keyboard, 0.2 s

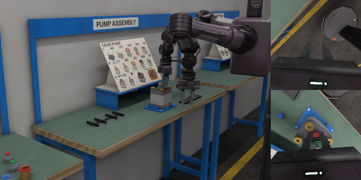R 175 460 1844, 0 100 0, 13 0 -99, 26. L 264 483 1592, -1 100 0, 99 1 13, 33. Base. Camera 1444, 0 26 97, 100 -1 0

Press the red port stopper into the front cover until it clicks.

R> f6
